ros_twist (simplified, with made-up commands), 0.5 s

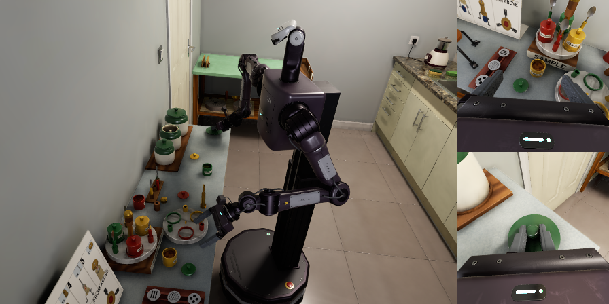R 216 -646 804, 46 -66 -59, -82 -57 0, 23. L 450 335 922, 82 4 -58, 5 -100 0, 110. Base. Camera 588 1168 1832, -21 -81 -55, -98 21 7

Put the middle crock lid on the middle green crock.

right_twist: {linear: {x: 0.071, y: 0.085, z: 0.155}, angular: {x: 0.00, y: 0.00, z: 0.42}}
right_gripper: {position: 0.015}
left_twist: {linear: {x: -0.001, y: 0.000, z: 0.000}, angular: {x: 0.00, y: 0.00, z: 0.00}}
left_gripper: {position: 0.110}
cmd_vel: {linear: {x: 0.000, y: 0.000}, angular: {z: 0.000}}
